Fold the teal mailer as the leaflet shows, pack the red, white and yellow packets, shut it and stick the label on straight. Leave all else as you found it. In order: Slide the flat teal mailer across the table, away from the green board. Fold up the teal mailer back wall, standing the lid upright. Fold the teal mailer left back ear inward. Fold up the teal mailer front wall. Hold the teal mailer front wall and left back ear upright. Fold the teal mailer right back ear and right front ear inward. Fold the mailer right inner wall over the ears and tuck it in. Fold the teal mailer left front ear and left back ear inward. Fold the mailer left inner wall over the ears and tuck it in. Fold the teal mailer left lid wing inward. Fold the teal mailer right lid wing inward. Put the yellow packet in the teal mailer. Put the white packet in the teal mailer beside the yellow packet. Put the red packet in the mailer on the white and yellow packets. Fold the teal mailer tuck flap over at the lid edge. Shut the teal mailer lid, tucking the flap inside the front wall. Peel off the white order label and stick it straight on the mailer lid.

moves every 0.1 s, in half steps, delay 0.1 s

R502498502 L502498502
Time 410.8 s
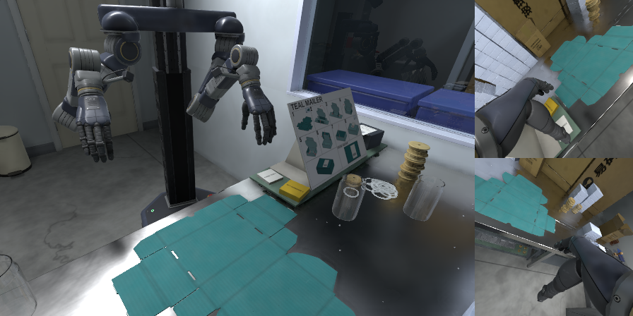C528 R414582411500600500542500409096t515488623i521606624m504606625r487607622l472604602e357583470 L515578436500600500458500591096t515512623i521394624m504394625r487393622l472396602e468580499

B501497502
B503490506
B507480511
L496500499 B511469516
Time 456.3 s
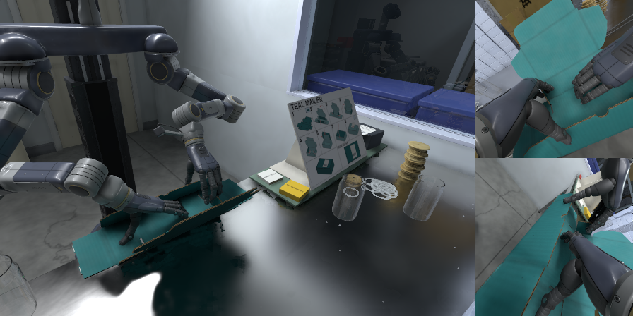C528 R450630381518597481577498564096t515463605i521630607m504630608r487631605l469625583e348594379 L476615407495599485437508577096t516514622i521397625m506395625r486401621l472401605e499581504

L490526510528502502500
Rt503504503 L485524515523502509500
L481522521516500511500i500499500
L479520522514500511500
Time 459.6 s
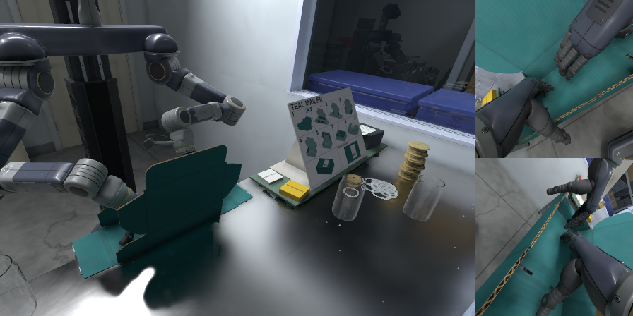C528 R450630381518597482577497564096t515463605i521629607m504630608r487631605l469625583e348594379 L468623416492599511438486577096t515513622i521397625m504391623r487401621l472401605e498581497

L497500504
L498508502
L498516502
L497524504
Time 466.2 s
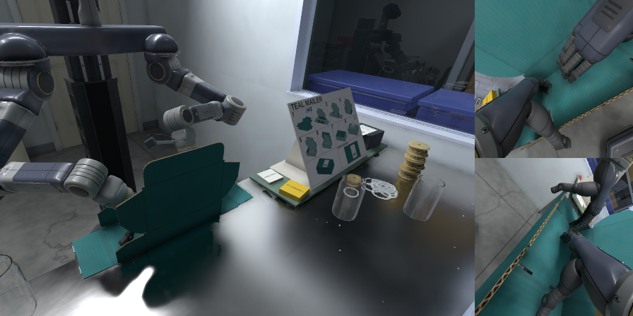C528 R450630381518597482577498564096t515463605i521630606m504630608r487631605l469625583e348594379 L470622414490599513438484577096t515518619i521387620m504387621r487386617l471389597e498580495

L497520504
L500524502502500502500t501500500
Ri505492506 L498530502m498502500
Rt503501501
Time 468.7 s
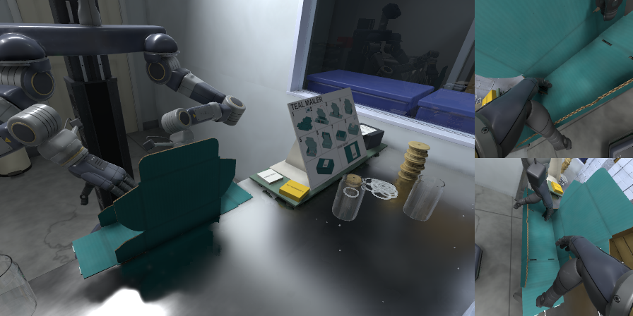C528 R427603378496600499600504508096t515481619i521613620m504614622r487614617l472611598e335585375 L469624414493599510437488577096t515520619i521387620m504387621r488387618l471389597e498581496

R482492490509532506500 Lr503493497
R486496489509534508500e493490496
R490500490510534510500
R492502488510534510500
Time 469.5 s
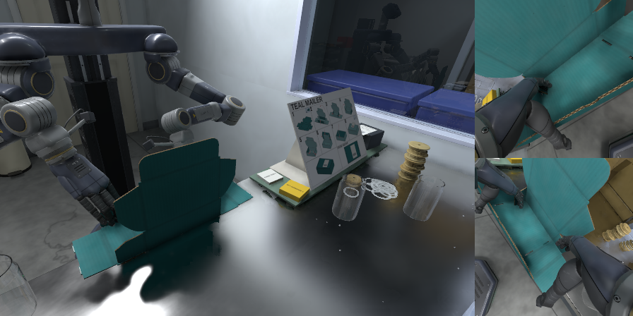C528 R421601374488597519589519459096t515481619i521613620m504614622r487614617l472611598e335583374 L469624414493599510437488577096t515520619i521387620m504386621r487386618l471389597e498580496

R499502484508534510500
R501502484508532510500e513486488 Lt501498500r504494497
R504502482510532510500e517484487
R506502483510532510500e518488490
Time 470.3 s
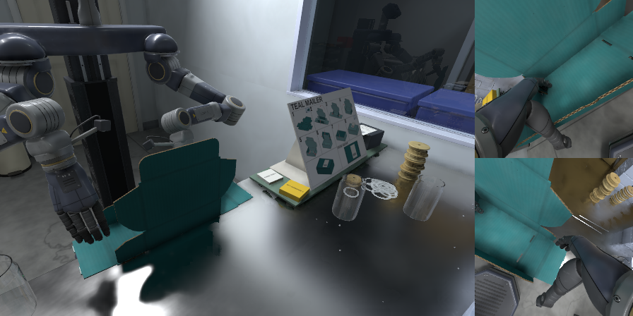C528 R421602368488592538558537428096t515481619i521613620m504614622r487614617l472611598e341579370 L469624414493599510437488577096t516518619i521387620m504386622r487386618l471389597e498580496

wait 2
R502502498
R504502499
R504502499
Lt500501500
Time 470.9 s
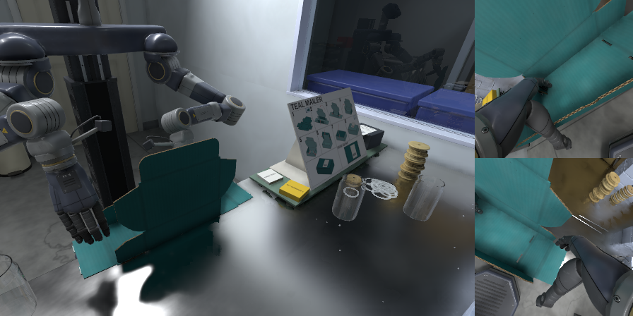C528 R421602368488592538558537428096t515481619i521613620m504614622r487614617l472611598e341579370 L469624414493599510437488577096t515519619i521387620m504386621r487386618l471389597e498580496

hold
Lm498499501r505495497
R505502497
R521506476 Lt500499500
R538514453
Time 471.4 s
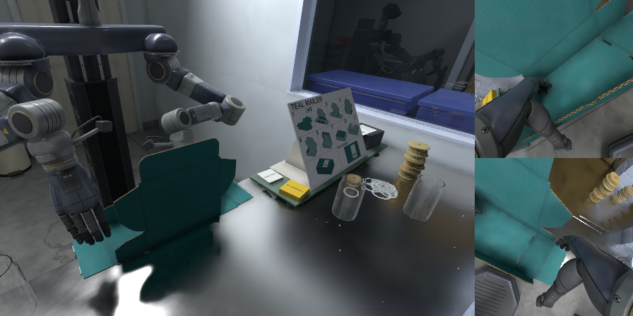C528 R422602367488592538558537428096t515481619i521613620m504614622r487614617l472611598e342579370 L469624414493599510437488577096t515520619i521387620m504386621r487386617l471389597e498580496

R534526462
R519538486
R509540504
R505534515e496514507
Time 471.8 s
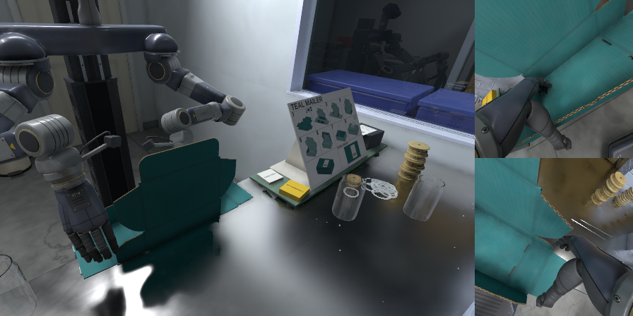C528 R428609361488592538558538428096t515481619i521613620m504614622r487614617l472611598e347579370 L469624414493599510437488577096t515520619i521387620m504386621r487385617l471389597e498580496

R494520527
R482508539 Lr504496498
R480502547493498503500
R486504550487496503500 Lm499500503
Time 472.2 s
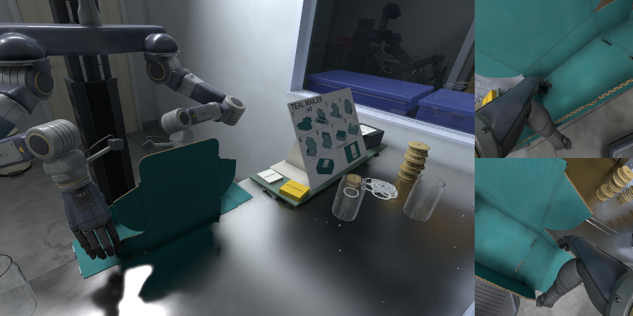C528 R426612368488592537558537427096t515481619i521614620m504614622r487614617l472611598e344583372 L469624414493599510437488577096t515520619i521387620m504386621r487386617l471389597e498581496

R490510537482498496500 Lr505496498
R495514515478500487500i500498501
R496516507477500483500e465520523
R497518505477498483500i500498501
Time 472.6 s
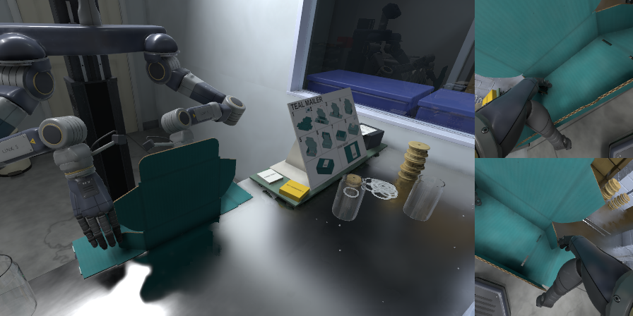C528 R424615374493597522561522424096t515481619i521614620m504614622r487614617l472611598e340587375 L469624414493599510437488577096t515520619i521387620m504386621r488386617l471389597e498581496

R497518505477498483500i500497501 Lm498499502
R499516506477500485500
R499510504486500491500
hold
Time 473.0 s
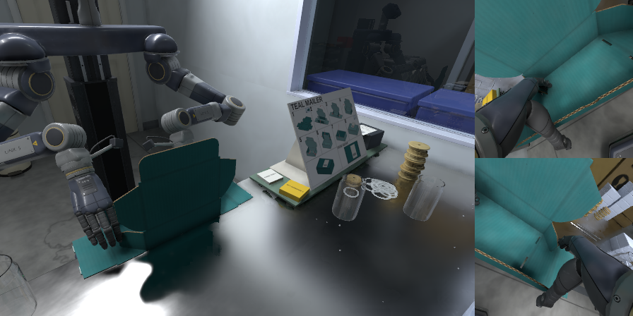C528 R424618375505600505562501422096t515481619i521612620m504614622r487614617l472611598e331592382 L469624414493599510437488577096t515520619i521387620m504386621r488386617l471389597e498581496

Ri501499500 Lt501500500
R502502500500500500500 Lr504496498
Ri501500500
hold
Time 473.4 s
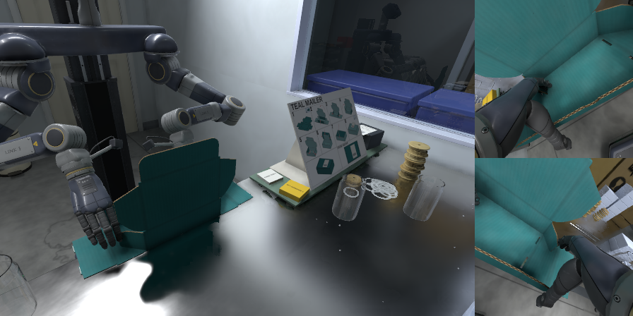C528 R424618375506600504562500422096t515481619i521611620m504614622r487614617l472611598e330593383 L469624414493599510437488577096t515520619i521387620m504386621r488386617l471389597e498581496

R502500498t500503502i500503499m500496502r500498502l500498502
R508500491503500496500t500511505m500487504r500489504l500491506
R513500484505500495500t500511505m500487503r500488504
R514500482506500493500t500510503m500490501r500489502l500494504
R516500483506500493500t500506501i500494503m500503500r500502501l500501499 Lt501500500
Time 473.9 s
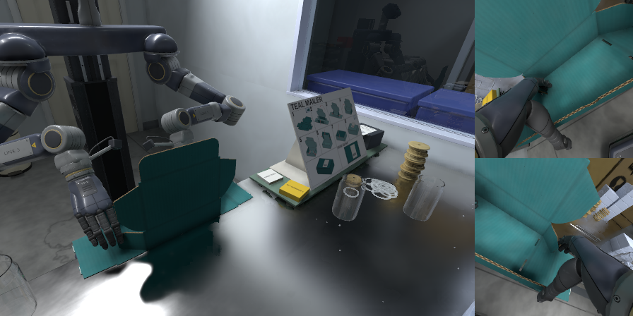C528 R425618373508600506562500422096t515488623i521614619m504603625r487604621l472603603e331593383 L469624414493599510437488577096t516520619i521387620m504386621r487386617l471389597e498581496

R517500489508500491500t500509501i500491503m500504500
R519500496508500489500t500504500i500494502m500504500r500504500
R520500502508500489500t500512503i500490505m500493501r500493500l500496503 Lr504497498
R522498504508500491500t502512503r500492500
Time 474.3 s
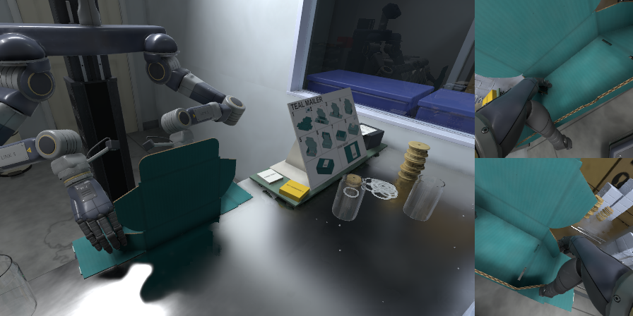C528 R429618371515598512562500422094t514496624i520607622m504604625r487606622l472604602e331594384 L469624414493599510437488577096t516520619i521387620m504386621r487386618l471389597e498581496

R528500514506498491500t503512502i500491503m500492500r500493500l500495503e512504500
R536502526506500491500t502510501i501493502m500495500r500496500l500496502e518506500
R538500532506500493500t502508500i501496501m500496500 Lm498499502
R540500533506500493500t501507500i501496501m500497500r500502500l500501500
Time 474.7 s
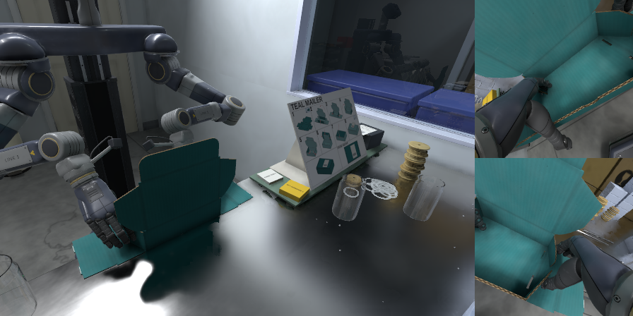C528 R434617374521596517562500422071t515510627i520595627m504595626r488597622l472598606e333596385 L469624414493599510437488577096t516520619i521387620m504386621r487386617l471389597e498580496

R539500530506500493500t501506500i501496501 Lr504496498
R537502530506498493500t501505499i501497500
R525502519t501497499i501501499m500501500
R509500506502500498500t501490499i501504498m500502500
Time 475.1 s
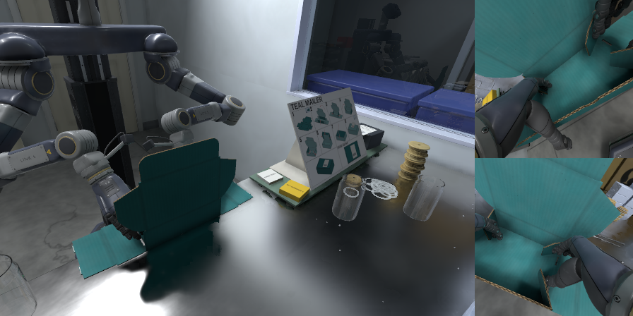C528 R443617381526594521563500422058t514518627i520589628m504592626r487599622l473597606e339598385 L469624414493599510437488577096t516520619i521387620m504386621r487386617l471389597e498580496

Rt501487500m500504500
Rt501488500i500503499m500504500
Rt500490499i500503499
Rt500492499i500503499m500503499
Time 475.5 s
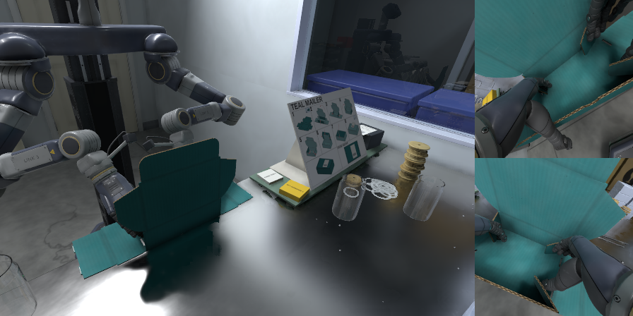C528 R444617382527594522563500422071t515507626i521593626m504594626r487599622l473597606e340599385 L469624414493599510437488577096t516520619i521387620m504386621r487386617l471389597e498580496

Rt500494499i500503500
Rm500503500
Rt500496499 Lm497499502
Ri500501499
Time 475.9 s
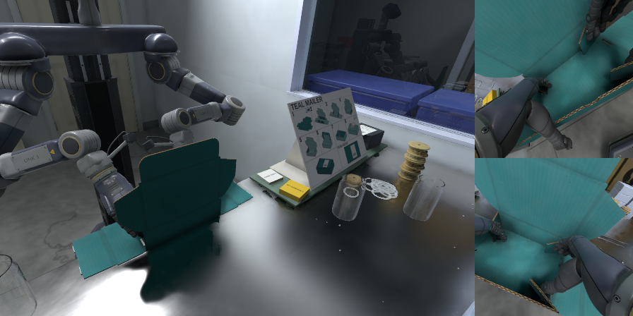C528 R444617382527594522563500422079t515501625i521596626m504595625r487599622l473597606e340599385 L469624414493599510437488577096t516520619i521387620m504386621r487386617l471389597e498580496

R502502498t500496500m500502500
R504502501t501494499i500504499m500505499r500503500l499504498
Rt501490498i500507499m500509499r500506500l499506497
R504502501t501489498i500508499m500510500r500508499l499506497
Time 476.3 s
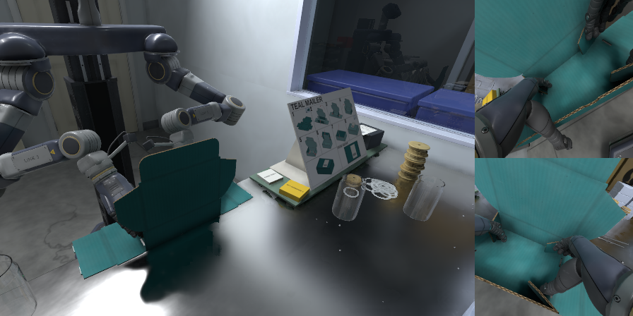C528 R444617382527594522563500422084t514498625i521598625m504596626r487600622l473598606e340599385 L469624414493599510437488577096t516520619i521387620m504386621r487386617l471389597e498580496

R499498496t500490498m500510500l500505497
R477494481498500502500t500493498i500503499m501508499e478492498 Lr505496499
R460492467495500505500t500494498m501507499l500502499e464486497
R458492465492500511500t500494498m500506498e471482492
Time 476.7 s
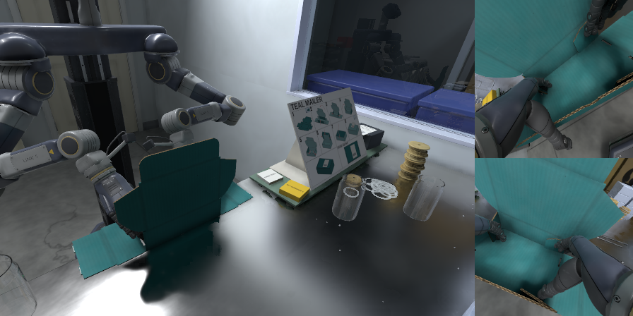C528 R442617381527594521563500422096t515489624i521606624m504605626r487607621l473603603e339598385 L469624414493599509437488577096t516520619i521387620m504386621r487386618l471389597e498581496

R463494472491500514500m500501499e482478486 Lt499500501
R466494475489500516500t500498499m500498500 Lr505497498
R470496477489500516500t500502501m500497501
R484498487t500503501
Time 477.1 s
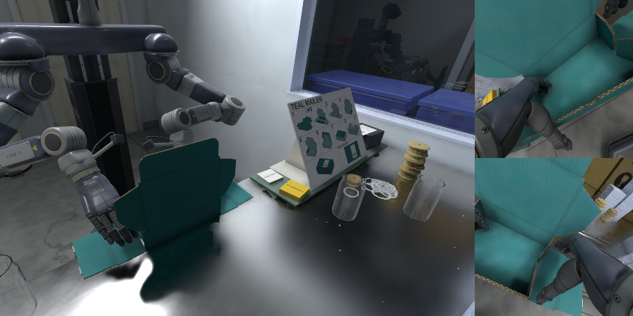C528 R433615374518597514563500422096t515484622i521607624m504609624r487607621l472605602e334594383 L469624414493599510437488577096t515521619i521387620m504386621r487385618l471389597e498580496

R497500495t500503501 Lt501498501r505497497
Lt501497500
hold
Lt500498500m498498502
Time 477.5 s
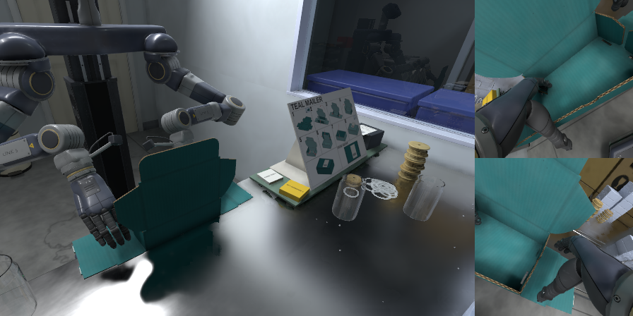C528 R430615372514598511563500422096t515487623i521607624m504607625r487607621l472605602e333592382 L469624414493599510437488577096t516520619i521387620m504386621r487386617l471389597e498580496

Lr505496498
Re503508505
Re514532523
Re526554544 Lr505496498
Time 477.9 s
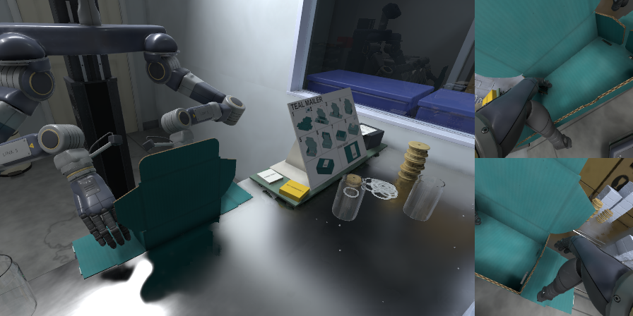C528 R430615372514598511562500422096t515487623i521607624m504607625r487607621l472605602e333593382 L469624414493599510437488577096t516518619i521387620m504386621r487386617l471389597e498580496

Re532558552 Lt500501500
Re536552552
Re536546552
Re537540550
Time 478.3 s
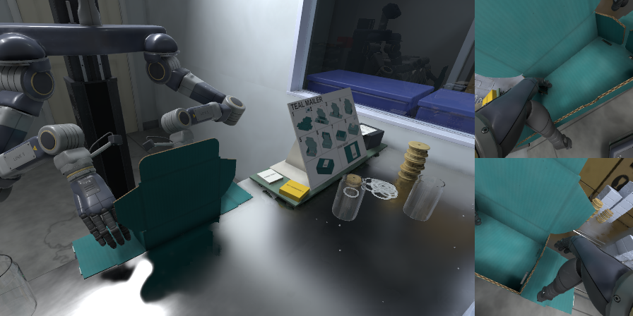C528 R430615372514598511563500422096t515487623i521607624m504607625r487607621l472605602e340605393 L469624414493599510437488577096t516519619i521387620m504386621r487386617l471389597e498581496

Re537534548
Re537530546
Re536524542 Lt500500499m497498501
Re533520537 Lr505496498
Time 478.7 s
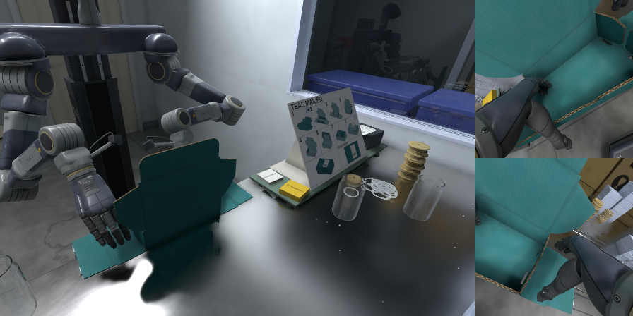C528 R430615372514598511563500422096t515487623i521607624m504607625r487607621l472605602e348613404 L469624414493599510437488577096t516520619i521387620m504386621r487386617l471389597e498580496

Re532516535
Re528512532 Lt500501500m498499502
Re527510530 Lt499498501i500502501m499501501r501505503l501505504
Re525508528 Lt499494502i500503501m500502501
